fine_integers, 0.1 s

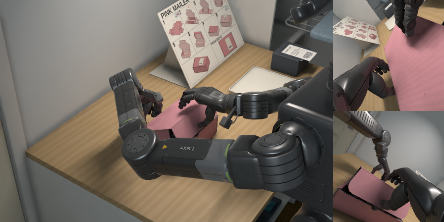R 449 -15 138, 53 5 -84, 84 7 54, 65, tips 14 7 124, 21 86 125, 4 86 125, -13 86 122, -27 88 109. L 592 17 62, 0 0 -100, -18 98 0, 52, tips 15 -14 124, 21 -80 125, 4 -81 125, -12 -81 122, -27 -83 109. Base. Camera -302 944 1044, 54 -60 -59, -75 -67 0
44867,-1450,13796,18307,19902,5829,6463,1418,680,12391,2106,8639,12510,425,8647,12494,-1285,8605,12189,-2742,8807,10886,59239,1708,6187,-2877,31270,-31,5158,1499,-1369,12418,2077,-7998,12524,449,-8055,12507,-1218,-8139,12205,-2720,-8254,10891,0,0,0

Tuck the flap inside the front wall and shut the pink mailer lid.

45445,-1328,13332,18054,19628,6208,4294,1618,2680,12291,2106,7639,12510,425,8147,12494,-1286,8090,12189,-2751,8251,10869,59222,1795,6176,-2877,31274,-33,5190,1510,-1368,12419,2074,-8016,12525,447,-8036,12504,-1221,-8120,12203,-2718,-8258,10888,-4,0,-2
